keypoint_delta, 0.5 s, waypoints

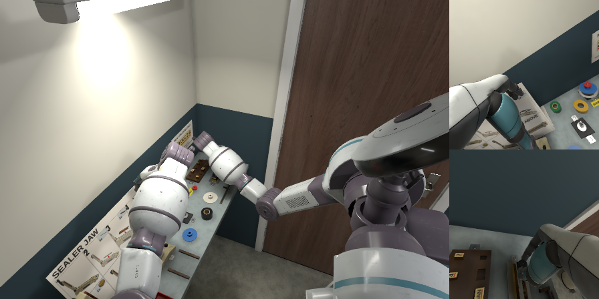R -14 968 1137, -1 100 0, 80 1 60, 6, tips 21 40 153, 24 77 154, 9 56 78. L -244 734 692, 0 100 0, 94 0 -34, 119, tips 21 13 152, 30 -130 154, 6 -130 154. Base. Camera 1884, 1 60 80, 100 -1 0

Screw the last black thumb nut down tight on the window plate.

R500500499505500506496500498t507523492i503477492 L502499500m500500500 B500500500
